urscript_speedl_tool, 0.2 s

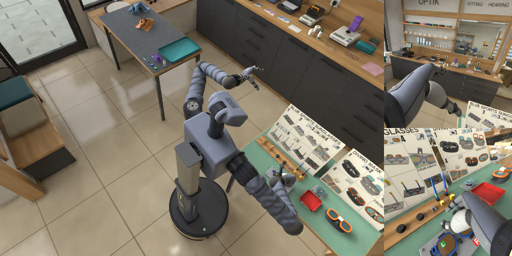R 650 1472 618, 20 73 65, 96 -2 -27, 13, tips 15 27 125, 15 66 126, 6 44 75, -10 40 66, -22 39 59. L 396 969 986, 82 57 1, -24 36 -90, 96, tips 15 12 123, 21 -106 124, 4 -106 125, -13 -107 122, -28 -104 102. Base. Camera 2372, 1 83 55, 100 -1 0

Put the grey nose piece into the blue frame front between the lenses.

speedl(in_tool([0.040, -0.007, 0.037, -0.44, 0.01, 0.47]), a=5) # right
rq_move(219) # right
set_thumb([0.000, 0.000, 0.000]) # right
set_index([0.000, 0.000, 0.000]) # right
set_middle([0.000, 0.000, 0.000]) # right
set_ring([0.000, 0.000, 0.000]) # right
set_little([0.000, 0.000, 0.000]) # right
speedl(in_tool([0.000, 0.000, 0.000, 0.00, 0.00, 0.00]), a=5) # left
rq_move(0) # left
set_thumb([0.000, 0.000, 0.000]) # left
set_index([0.000, 0.000, 0.000]) # left
set_middle([0.000, 0.000, 0.000]) # left
set_ring([0.000, 0.000, 0.000]) # left
set_little([0.000, 0.000, 0.000]) # left
set_base([0.000, 0.000, 0.00])
